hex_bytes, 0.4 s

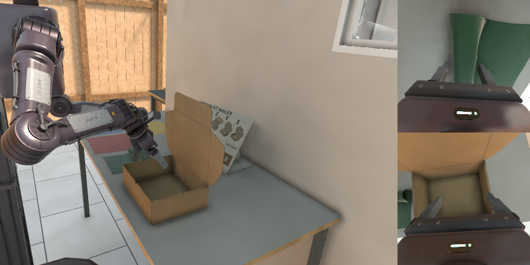R -122 456 948, 50 83 27, 47 0 -88, 110. L -259 625 1335, 0 100 0, -88 1 -47, 70. Base. Camera 1461, 2 34 94, 100 -6 0

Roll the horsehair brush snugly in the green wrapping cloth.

8008008008008008000008008057FE80080080066F800800800
